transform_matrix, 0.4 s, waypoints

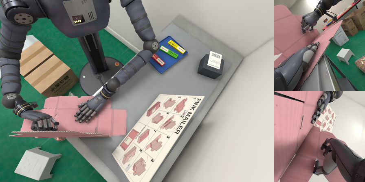R 537 -370 942, 96 -16 -24, 19 97 14, 28, tips 17 18 106, 16 77 108, 6 44 74, -10 40 66, -21 39 60. L 468 -167 804, 14 -42 -90, -28 85 -44, 29, tips 55 -104 74, 26 -144 97, 4 -153 102, -18 -145 98, -41 -125 83. Camera 716 -47 1617, -28 21 -94, 44 90 7
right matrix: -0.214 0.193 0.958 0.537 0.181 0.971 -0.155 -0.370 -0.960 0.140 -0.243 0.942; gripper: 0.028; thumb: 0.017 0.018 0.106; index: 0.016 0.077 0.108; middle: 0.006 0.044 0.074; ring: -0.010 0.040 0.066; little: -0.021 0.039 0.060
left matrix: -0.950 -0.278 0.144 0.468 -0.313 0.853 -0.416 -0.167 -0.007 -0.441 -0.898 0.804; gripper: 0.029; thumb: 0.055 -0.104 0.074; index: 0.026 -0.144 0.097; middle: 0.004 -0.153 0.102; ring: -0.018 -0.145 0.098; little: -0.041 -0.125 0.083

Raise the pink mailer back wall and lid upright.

right matrix: -0.337 0.179 0.924 0.556 0.240 0.966 -0.100 -0.366 -0.910 0.188 -0.369 0.935; gripper: 0.025; thumb: 0.021 0.019 0.103; middle: 0.006 0.044 0.075; ring: -0.010 0.041 0.065
left matrix: -0.953 -0.281 0.115 0.467 -0.304 0.884 -0.356 -0.164 -0.001 -0.374 -0.927 0.787; gripper: 0.015; thumb: 0.056 -0.103 0.074; index: 0.027 -0.136 0.104; middle: 0.006 -0.143 0.112; ring: -0.016 -0.139 0.103
